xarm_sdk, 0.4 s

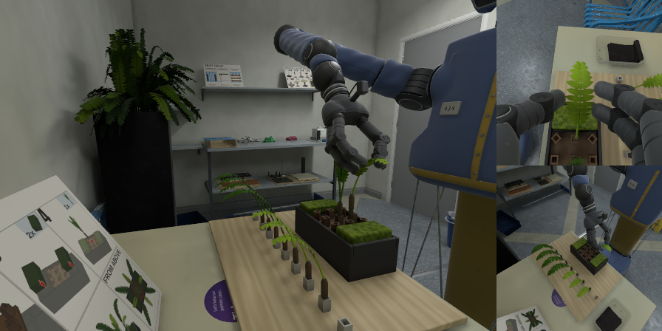R 607 108 1040, 3 66 -75, 100 -3 2, 33, tips 0 -28 176, 15 27 178, -15 27 178. Base. Camera 992 533 1132, -27 -94 -19, -96 28 -2
arm.set_servo_cartesian([607.1, 107.8, 1040.1, 178.7, -41.2, 89.0])
arm.set_gripper_position(184)
arm.move_thumb(0.0, -28.4, 176.1)
arm.move_index(15.2, 27.2, 177.9)
arm.move_middle(-15.2, 27.0, 177.7)
base.move(0.0, 0.0, 0.0)

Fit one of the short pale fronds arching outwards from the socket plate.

arm.set_servo_cartesian([605.5, 108.3, 1036.6, 178.0, -40.4, 89.5])
arm.set_gripper_position(104)
arm.move_thumb(0.0, -20.8, 173.9)
arm.move_index(15.2, 21.0, 176.5)
arm.move_middle(-15.2, 21.0, 175.7)
